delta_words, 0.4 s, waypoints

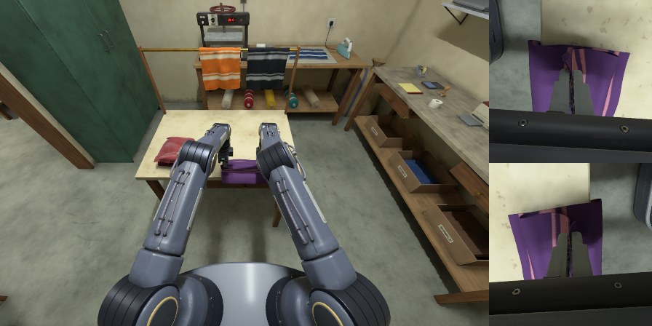R 101 733 599, 0 100 -2, 0 -2 -100, 3. L -101 742 610, 0 100 -1, 0 1 100, 3. Base. Head 0 50. Camera 1599, 0 77 64, 100 0 0

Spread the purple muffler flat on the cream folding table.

R down 28 near 23 tipnear 5 open 3 L down 22 near 21 tipnear 6 open 2 B500500500 E500500
